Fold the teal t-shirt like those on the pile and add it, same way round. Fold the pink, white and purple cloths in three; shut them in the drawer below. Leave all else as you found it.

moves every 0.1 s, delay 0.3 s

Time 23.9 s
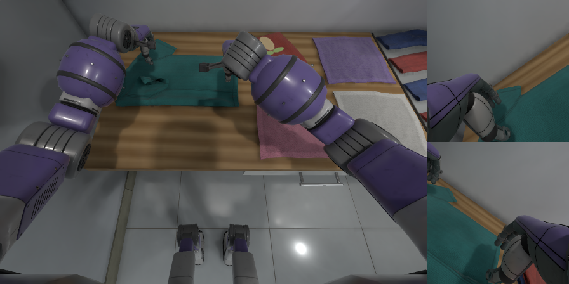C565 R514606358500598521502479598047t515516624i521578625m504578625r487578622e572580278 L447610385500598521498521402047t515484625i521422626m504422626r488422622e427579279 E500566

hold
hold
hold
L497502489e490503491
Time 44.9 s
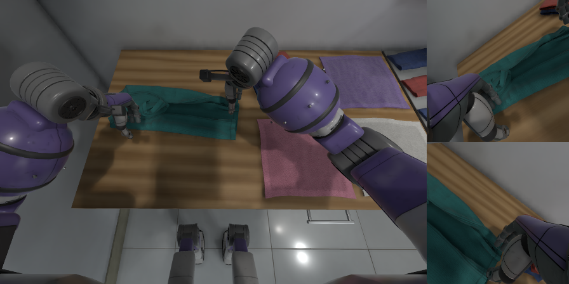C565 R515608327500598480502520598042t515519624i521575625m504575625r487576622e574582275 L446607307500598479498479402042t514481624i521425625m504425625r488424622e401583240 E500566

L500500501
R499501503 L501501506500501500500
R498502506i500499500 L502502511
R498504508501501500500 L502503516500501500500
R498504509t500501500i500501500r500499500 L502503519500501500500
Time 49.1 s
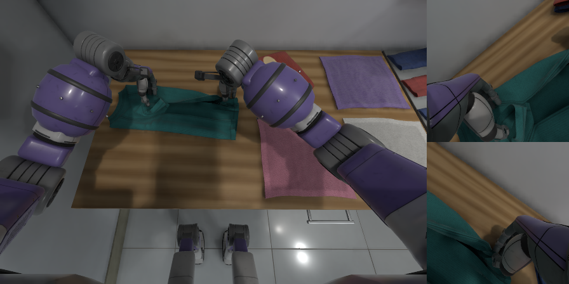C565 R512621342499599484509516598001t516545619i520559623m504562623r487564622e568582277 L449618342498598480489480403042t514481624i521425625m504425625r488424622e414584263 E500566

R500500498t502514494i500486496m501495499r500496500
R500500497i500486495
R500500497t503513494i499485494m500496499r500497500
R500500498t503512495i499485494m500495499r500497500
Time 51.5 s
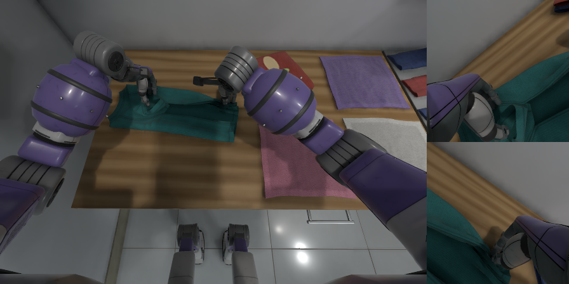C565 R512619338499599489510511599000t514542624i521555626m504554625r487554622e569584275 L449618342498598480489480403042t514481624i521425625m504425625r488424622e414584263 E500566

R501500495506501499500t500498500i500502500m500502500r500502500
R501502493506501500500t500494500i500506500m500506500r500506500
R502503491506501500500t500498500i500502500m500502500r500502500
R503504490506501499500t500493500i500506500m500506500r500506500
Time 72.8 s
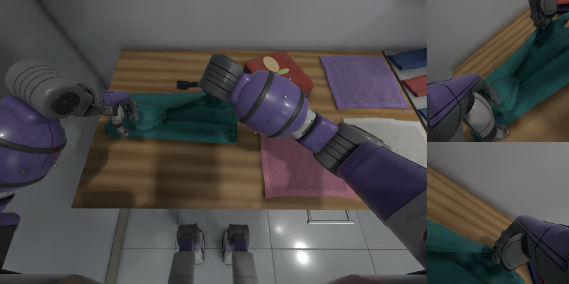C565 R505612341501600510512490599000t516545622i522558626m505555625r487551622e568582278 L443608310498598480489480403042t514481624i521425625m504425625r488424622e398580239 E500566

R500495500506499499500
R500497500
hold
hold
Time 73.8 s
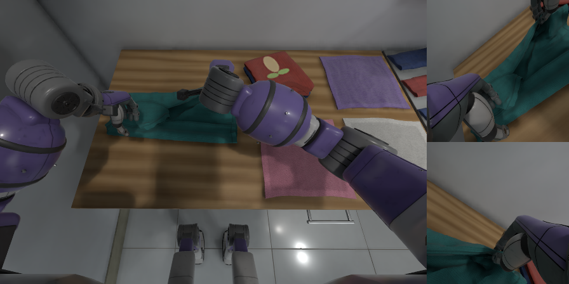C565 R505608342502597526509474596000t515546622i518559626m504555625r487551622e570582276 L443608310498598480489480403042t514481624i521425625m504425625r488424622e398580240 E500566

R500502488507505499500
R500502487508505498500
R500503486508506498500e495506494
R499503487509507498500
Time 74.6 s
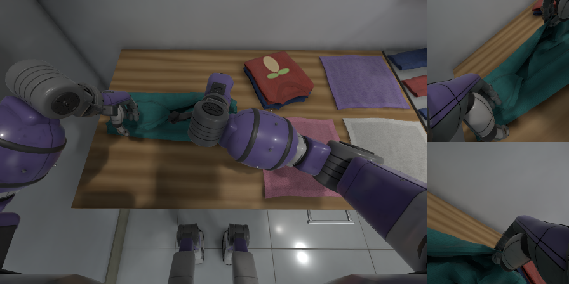C565 R505609334511590543521456587000t515545622i518559626m504555625r487551622e567587271 L443608310498598480489480403042t514481624i521425625m504425625r488424622e398580240 E500566

R499507498507503498500
R499509499506501498500
R499510499505501498500
R499511498505501498500
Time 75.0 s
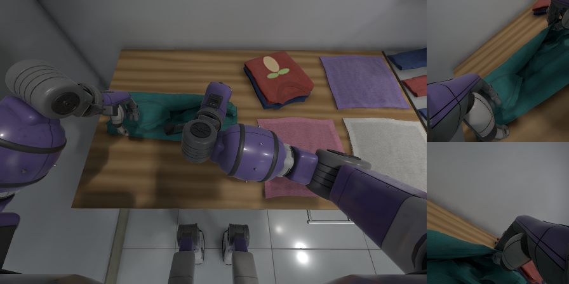C565 R505611332518584552527445579000t515545622i518559626m504555625r487551622e564590269 L443608310498598480489480403042t514481624i521425625m504425625r488424622e398580240 E500566

R499510499505501498500
R499510499505501499500
R499510499504501499500
R500510499503501499500e497501500
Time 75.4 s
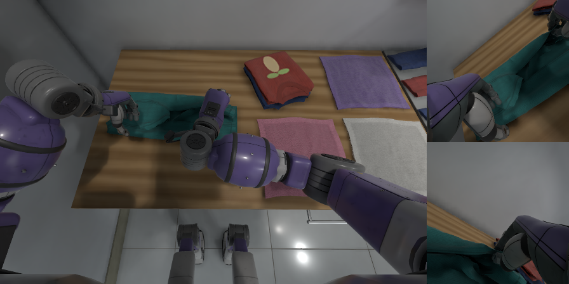C565 R505615332521579558526438574000t515545622i518559626m504555625r487551622e562592267 L443608310498598480489480403042t514481624i521425625m504425625r488424622e398580240 E500566

R500508500503500499500
R500504500502500499500
R500502500
hold
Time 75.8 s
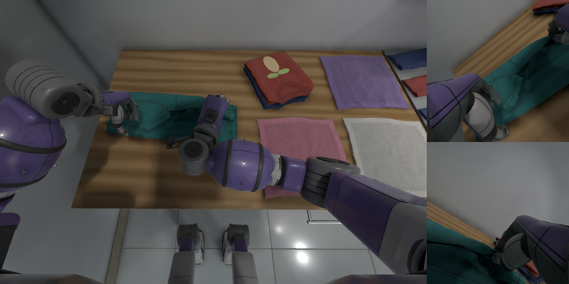C565 R505618331523575562526434570000t515545622i518559626m504555625r487551622e561592266 L443608310498598480489480403042t514481624i521425625m504425625r488424622e398580240 E500566

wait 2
R500499501
R501498502t502515493i502484494m501495498r500502500
R501497502t501500500i502494498m500501500r500507500
R502497502t500491502i502499499m500503500r500508500
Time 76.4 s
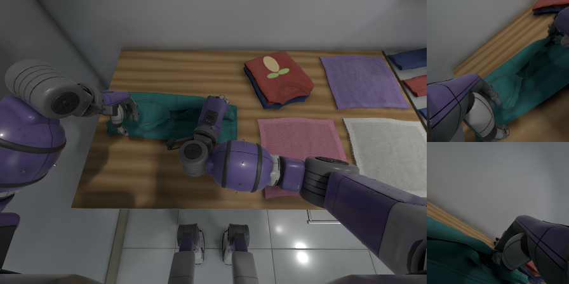C565 R505619331523574563526433570000t515545622i518559626m504555625r487551622e560593266 L443608310498598480489480403042t514481624i521425625m504425625r488424622e398580240 E500566

R501497502t499485502i501505499m500509500r500508500
R501497502t499490502i501502500m500504501r500503500
R501497502t499491501i500507501m500507501r500506500
R502497502t500497500i500503500m500503500r500504500
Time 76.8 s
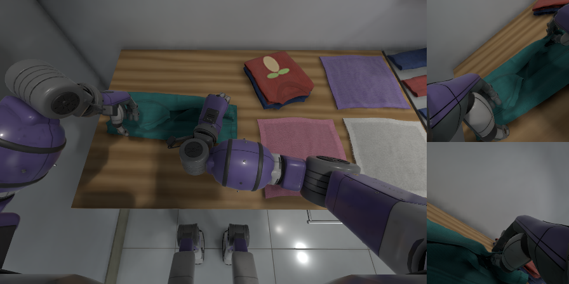C565 R505618332523574563526433570002t516540623i521557625m504557625r487558622e561592266 L443608310498598480489480403042t514481624i521425625m504425625r488424622e398580240 E500566

R502497502t500494500i500507500m500506500r500508500
R501497502t500499500i500501500m500501500r500502500
R499496498498498500500t500495500i500505500m500505500r500506500
R498494493496496500500t500498500i500501500m500502500r500502500
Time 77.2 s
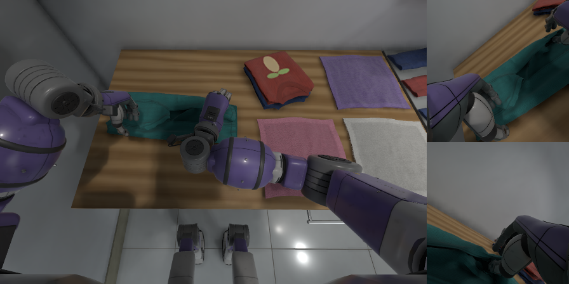C565 R506617333523574563526433570019t515530624i521564625m504564625r487564622e561592266 L443608310498598480489480403042t514481624i521425625m504425625r488424622e398580240 E500566

R499491489494494500500t500495500i500505500m500505500r500505500
R499490487493492500500t500498500i500502500m500501500r500501500
R500489487493491500500t500495500i500505500m500504500r500504500
R500489489492491501500t500498500i500502500m500501500r500501500
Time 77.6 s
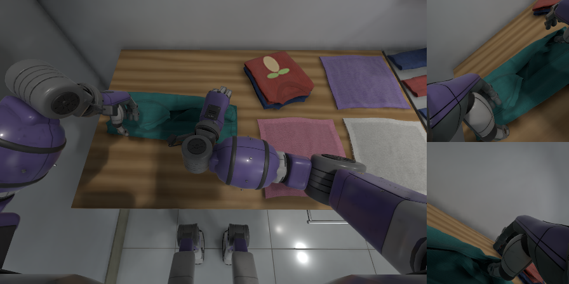C565 R505615331521576561523436573028t515525624i521568625m504569625r487569622e563591267 L443608310498598480489480403042t514481624i521425625m504425625r488424622e398580239 E500566

R501488491491491501500t500496500i500504500m500504500r500504500e516491505
R502488494491490500500t500498500i500501500m500502500r500502500
R504488496491490500500t500497500i500502500m500503500r500503500
R507488498490490500500
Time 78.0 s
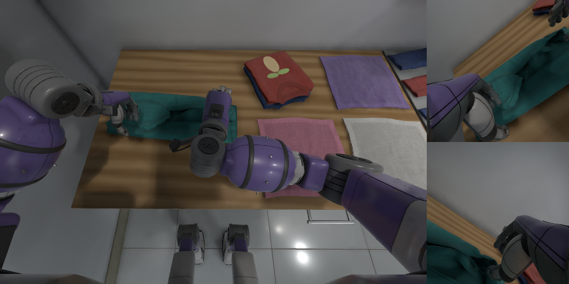C565 R505611326513583554514444582036t515522624i521572625m504572626r487572622e569590266 L443608310498598480489480403042t514481624i521425625m504425625r488424622e398580240 E500566

R512488499490489500500
R516488500490489500500t500499500i500501500m500501500r500501500
R520488500491490500500
R523489500491490501500t500499500i500501500m500501500r500501500
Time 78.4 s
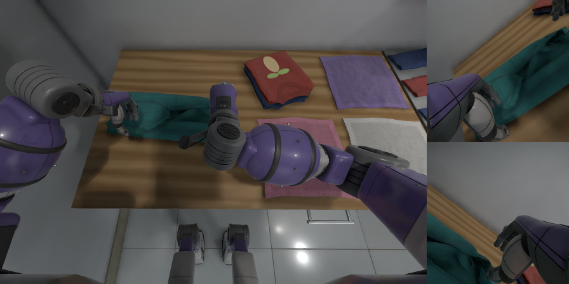C565 R507606324506590544501456590041t515519624i521575626m504575626r487576622e577586268 L443608310498598480489480403042t514481624i521425625m504425625r488424622e398580239 E500566

R525489501491490501500e536473498
R526490501491491500500t500499500i500501500m500501500r500501500e535471497
R526491501492491500500
R524492501493492500500t500499500i500501500r500501500
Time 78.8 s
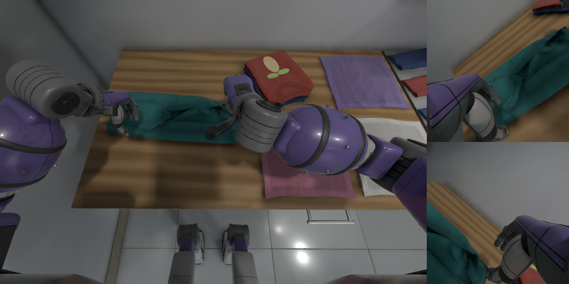C565 R515601324499595532487469594043t515518624i521576626m504576626r487576622e590578268 L443608310498598480489480403042t514481624i521425625m504425625r488424622e398580239 E500566

R523493501494493500500
R519495501495495501500
R512497502497497501500
R504499501
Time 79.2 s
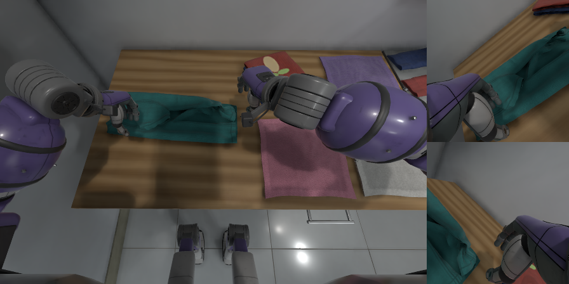C565 R525598324496598521475479595045t514517624i521577626m504577626r487577622e603566266 L443608310498598480489480403042t514481624i521425625m504425625r488424622e398580240 E500566

hold
hold
R500501501500497500500
R501502502501494501500
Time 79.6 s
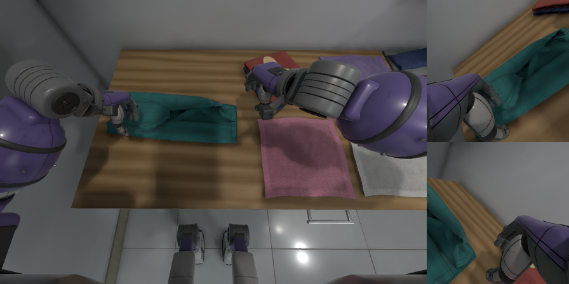C565 R530597324495598517472482594045t514517624i521577626m504577626r487578622e609561263 L443608310498598480489480403042t514481624i521425625m504425625r488424622e398580239 E500566

R501504503501493502500
R501504503501492502500t501500500i500499500r500499500
R500504503502490502500
R500504504502489502500t500501500m500499500
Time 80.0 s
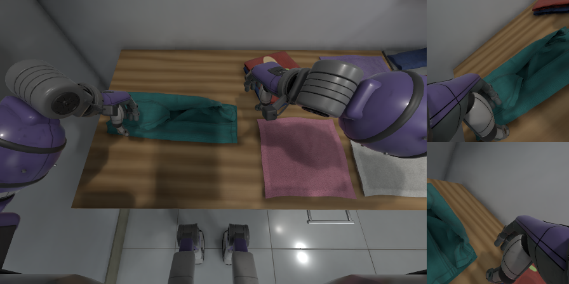C565 R530597324493598518467481592045t514517624i521577626m504577626r487578622e610560262 L443608310498598480489480403042t514481624i521425625m504425625r488424622e398580239 E500566

R500505504502489503500t500501500
R501505505502488503500i500499500r500499500
R501506504502487503500
R501506505502487503500t500501500m500499500
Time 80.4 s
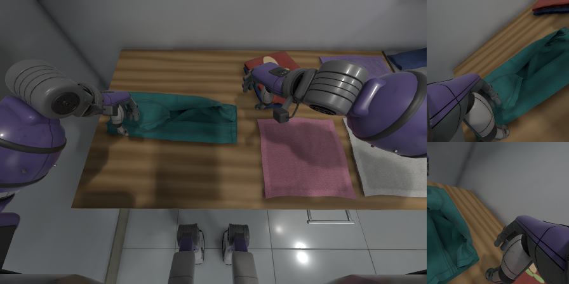C565 R529599326488598518455478586044t515517624i521576626m504576626r487577622e612558259 L443608310498598480489480403042t514481624i521425625m504425625r488424622e398580240 E500566

R501506505503487503500
R500506505503486503500i500499500r500499500
R500506505502486503500
R501505506502485504500t500501500m500499500e501484510
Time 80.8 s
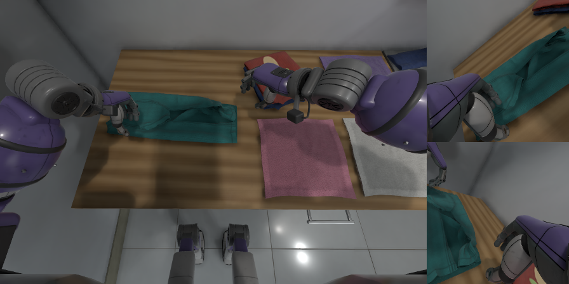C565 R529601328480596518440473576042t515518624i521575626m504575626r487576622e615555258 L443608310498598480489480403042t514481624i521425625m504425625r488424622e398580240 E500566

R501506506502485504500e500484511
R501506506503486503500i500499500e498490511
R500506506503487503500
R500506506503486503500t500501500m500499500r500499500
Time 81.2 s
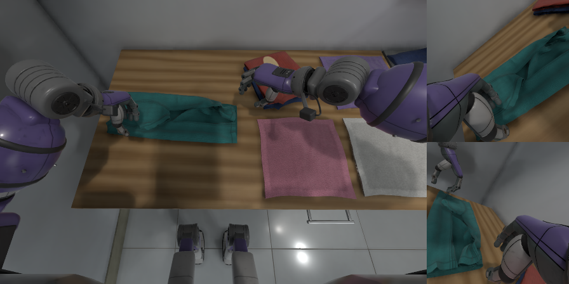C565 R529604330472594517428468561041t515519624i521574626m504575626r487575622e616550260 L443608310498598480489480403042t514481624i521425625m504425625r488424622e398580239 E500566

R500505505502486503500
R500506504502486503500
R500505505503487503500
R500505505503487503500t500501500r500499500
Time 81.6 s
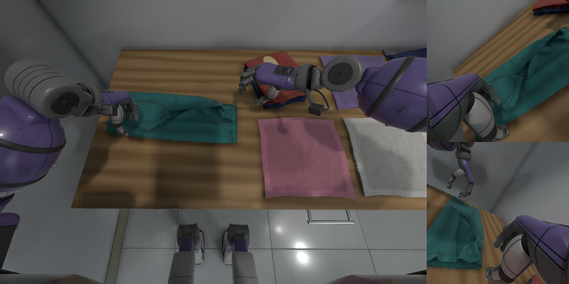C565 R529606332465593514419462544039t515519624i521573625m504574626r487575622e614549263 L443608310498598480489480403042t514481624i521425625m504425625r488424622e398580240 E500566

R500504505502488503500
R500505504502489502500i500499500m500499500
R500505504502490502500
R500504504502491502500t500501500r500499500
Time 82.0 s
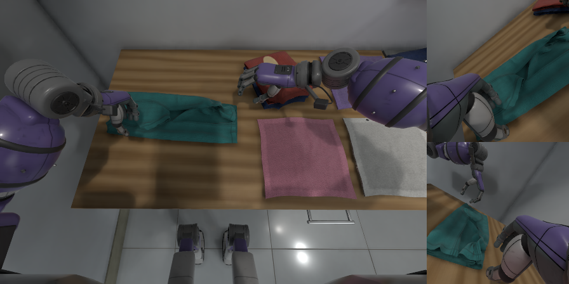C565 R529608334458590510414457527038t515520624i521573625m504573626r487574622e610557265 L443608310498598480489480403042t514481624i521425625m504425625r488424622e398580240 E500566

R500504504501492501500
R500503503501493501500e491501509
hold
hold
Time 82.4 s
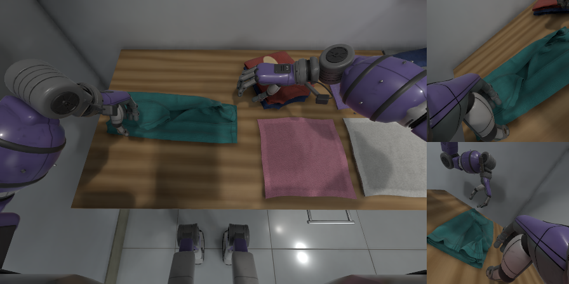C565 R529610336454589506412454513037t515521625i521572625m504572625r487573622e605561269 L443608310498598480489480403042t514481624i521425625m504425625r488424622e398580240 E500566

R500501500500500500500
hold
hold
R495500498500499498500t500499500i500501500m500501500r500501500
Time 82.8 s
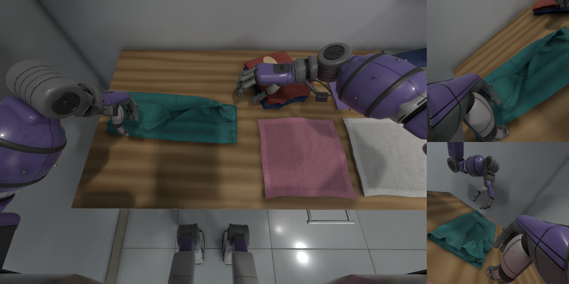C565 R529610336453588505412453509036t515521625i521572625m504572625r487573622e603562271 L443608310498598480489480403042t514481624i521425625m504425625r488424622e398580239 E500566

R489499496500498495500m500502500r500502500
R484499496500497493500
R482499496500497492500t500498500i500502500r500502500
R482500495500496492500m500501500
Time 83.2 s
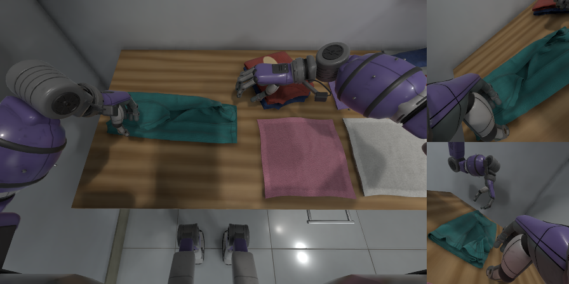C565 R528611336455589504411455508037t515521625i521573625m504573625r487573622e602562271 L443608310498598480489480403042t514481624i521425625m504425625r488424622e398580239 E500566

R482499495500496491500t500498500i500502500m500502500r500502500
R482499495500496490500r500501500
R483499496500496490500t500498500i500501500r500501500e491488516
R485500497500496490500r500501500
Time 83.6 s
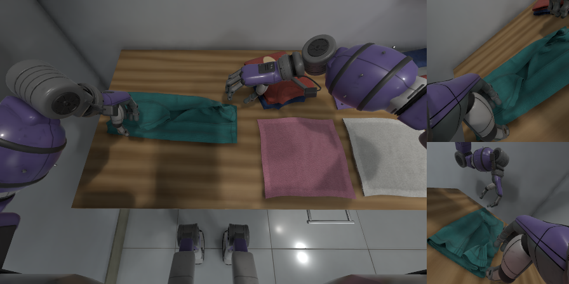C565 R521611334465594502406465503041t515519625i521575626m504575626r487575622e600559275 L443608310498598480489480403042t514481624i521425625m504425625r488424622e398580239 E500566

R487500498500496489500i500502500m500501500r500502500
R490501498500496491500t500499500
R493502499500497493500
R495506499500498496500
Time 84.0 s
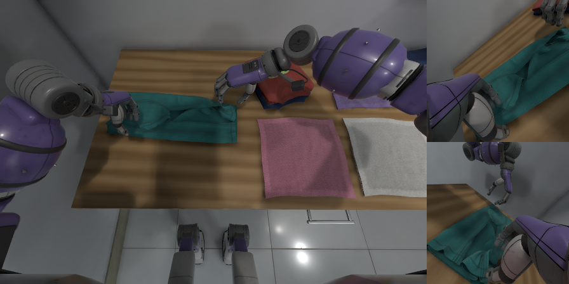C565 R515611332479598500402479498044t515517625i521576626m504576626r487577622e597555281 L443608310498598480489480403042t514481624i521425625m504425625r488424622e398580240 E500566

R496510499
R497513500
R498514500
R499514500
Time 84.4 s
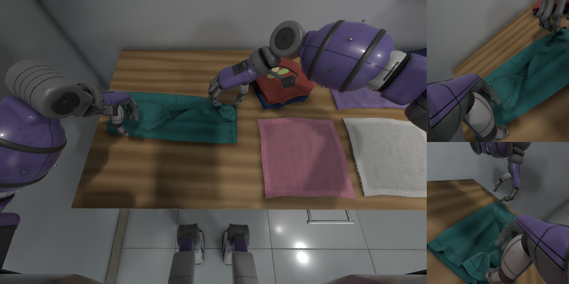C565 R512612332488599500401488494046t515517624i521578626m504577626r487578622e593553286 L443608310498598480489480403042t514481624i521425625m504425625r488424622e398580240 E500566

R500512500
R500507500
hold
hold
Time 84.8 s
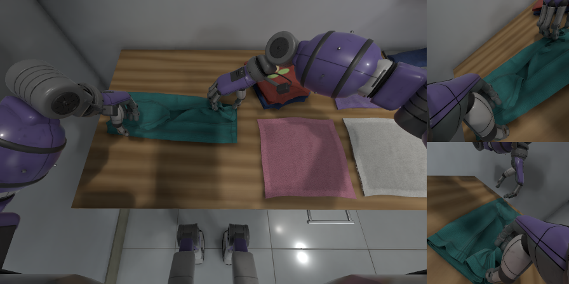C565 R511618332488599500401488494046t515517624i521578626m504577626r487578622e591556286 L443608310498598480489480403042t514481624i521425625m504425625r488424622e398580240 E500566

Rt500502500i500498500m500498500r500498500
Rt500506499i500497499m500498499r500493500
Rt501512498i499494499m500496499
Rt501513498i499493499m500496499r500495500
Rt501511498i500493499m500496499r500497500
Rt500509498i500494499m500495499r500497500
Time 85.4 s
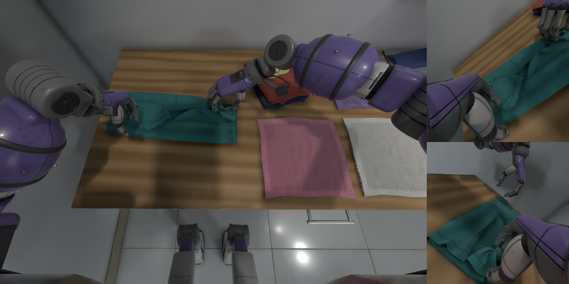C565 R511619332488599500401488494042t515519624i521576625m504576625r487575622e590557285 L443608310498598480489480403042t514481624i521425625m504425625r488424622e398580239 E500566

Rt500505499i500496500m500496500r500496500
Rt500501500
Rt500501500i500498500m500498500r500497500
Rt500501501i500498500m500498500r500497500
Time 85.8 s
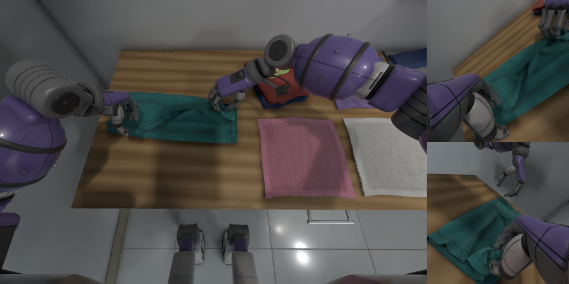C565 R511619332488599500401488494021t516533622i521567624m504570624r487569622e590557285 L443608310498598480489480403042t514481624i521425625m504425625r488424622e398580239 E500566

Rt500502500i500498500m500497500
Rt500508498i500494499m500495500r500497500
R501501500t501511496i500493498m500495499r500497500
Rt501511496i500492498m500495499r500497500
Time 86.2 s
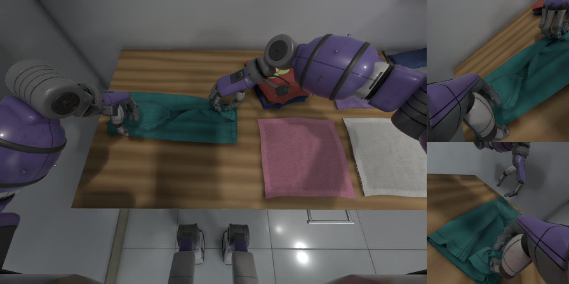C565 R511619332488599500401488494016t516535622i521565624m504567624r487565622e590557285 L443608310498598480489480403042t514481624i521425625m504425625r488424622e398580240 E500566

Rt500504499i500496499r500497500
Rt500503500
Rt500507499i500495499m500497500r500498500
Rt501510496i500493498m501496499r500498500
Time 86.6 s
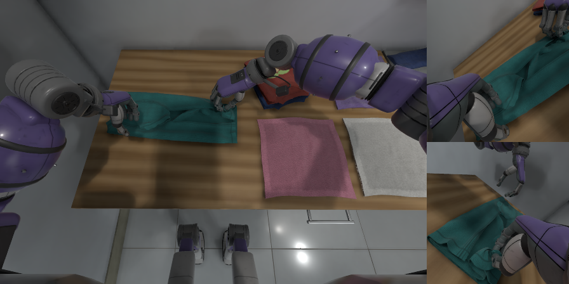C565 R512619332488599500401488494002t517543620i521559623m504562624r487562622e590557285 L443608310498598480489480403042t514481624i521425625m504425625r488424622e398580240 E500566

Rt501513494i499489497m501494498r500498500
Rt501515493i499488496m500494498r500498500
Rt501517492i499486495m500493498r500498500
Rt502518492i500486495r500498500
Rt502519491i500485495m501493498r500498500
Ri500484494m500492497r500498500
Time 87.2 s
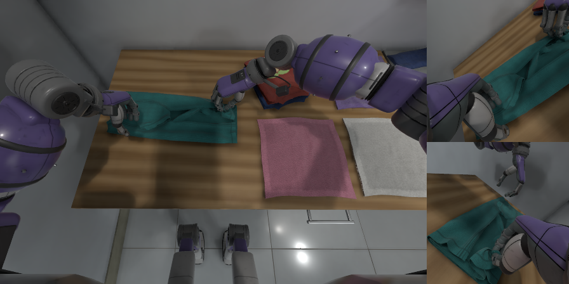C565 R512619332488599500401488494000t516544621i520559624m504559624r487557622e590557285 L443608310498598480489480403042t514481624i521425625m504425625r488424622e398580240 E500566

R501500500t502520490m500492497r500498500
Ri498484494
Rt501521490m501493497r500499500
Ri498483493r500499500
Rr500499500
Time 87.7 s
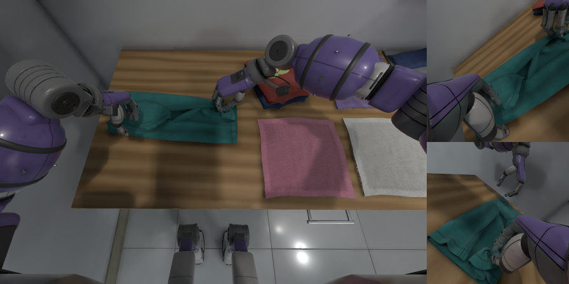C565 R512619332488599500401488494000t517544621i522559625m504556624r487554622e590557285 L443608310498598480489480403042t514481624i521425625m504425625r488424622e398580239 E500566

Ri500482493m500493497r500499500
hold
Rt502521489
Rm501493497r500499500
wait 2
Ri501482493
R500500501
R499497503t502522489
R499494505
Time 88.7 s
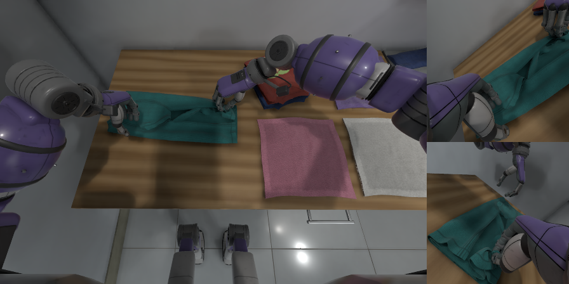C565 R512619332488599500401488494000t516544621i519559625m504555624r487552622e591557285 L443608310498598480489480403042t514481624i521425625m504425625r488424622e398580240 E500566

R499491507499501501500m500493497
R498491508
R498490509500501501500i497482493
R498488510t501522489r500499500e497492505
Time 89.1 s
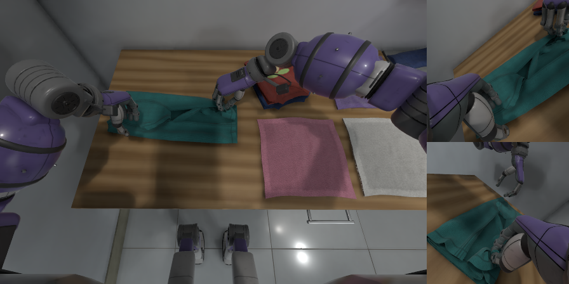C565 R512618333488599500401488494000t518545622i523558625m504554624r487552622e590557286 L443608310498598480489480403042t514481624i521425625m504425625r488424622e398580240 E500566

R498487510500501501500i498481492e498491505
R498487509500502501500t502523489
R498488508i498481492m501494497
R498486509
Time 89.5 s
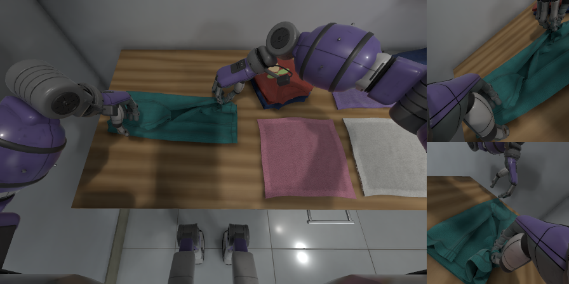C565 R511614337487599499401487495000t517545622i521558626m503553624r487552622e589555287 L443608310498598480489480403042t514481624i521425625m504425625r488424622e398580240 E500566

R498487509500501501500m501494497r500499500
R499487508t501523488
R499487507500501501500
R499488506500501501500
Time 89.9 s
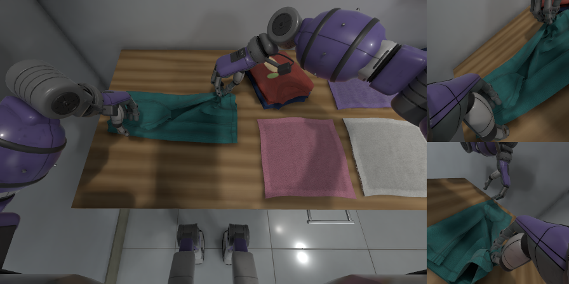C565 R510608340486599500401486497000t518545622i524558626m504553624r487551622e588552289 L443608310498598480489480403042t514481624i521425625m504425625r488424622e398580240 E500566

R499489505500502501500
R499489505
R499489504
R499491503500501501500
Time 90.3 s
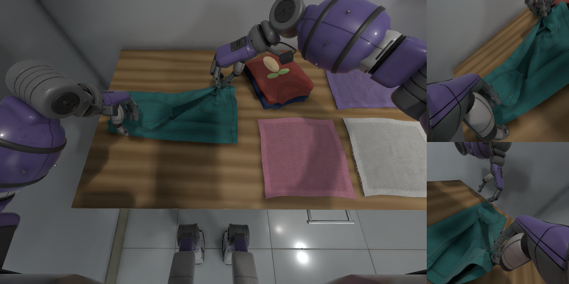C565 R510603343484599500401484498000t518545622i524558626m504553624r487550622e587550291 L443608310498598480489480403042t514481624i521425625m504425625r488424622e398580239 E500566

R499492503
R500494502
R500496501
hold
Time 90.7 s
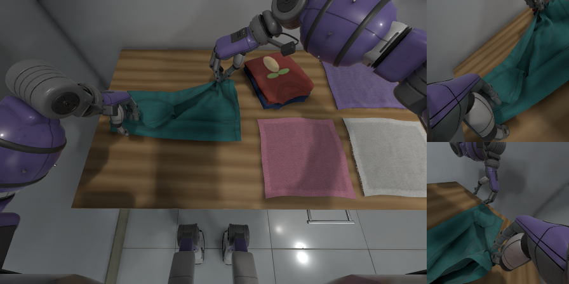C565 R509599345483599500401483500000t518545622i524558626m504553624r487550622e587549291 L443608310498598480489480403042t514481624i521425625m504425625r488424622e398580239 E500566

hold
hold
hold
hold
